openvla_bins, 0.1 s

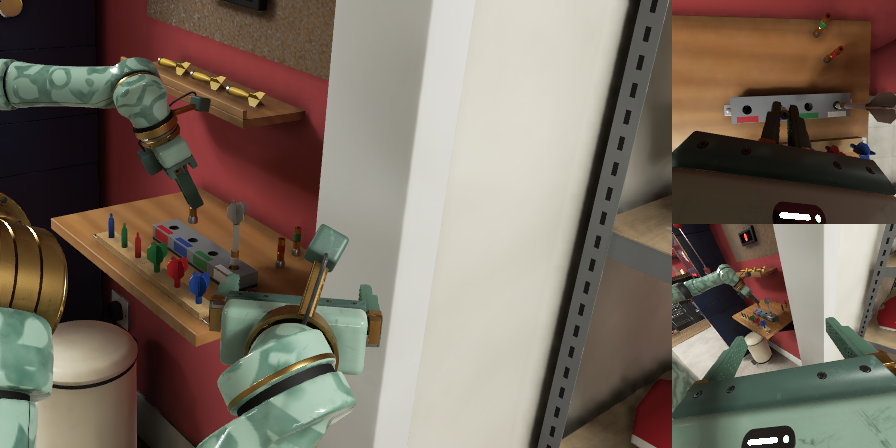R -34 63 743, -1 -24 97, 100 8 3, 110. L -235 -42 1346, 31 78 55, 46 38 -80, 11. Base. Camera 616, 9 -92 -39

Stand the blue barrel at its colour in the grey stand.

128 128 128 128 128 128 255 127 132 131 128 128 128 0 128 128 128
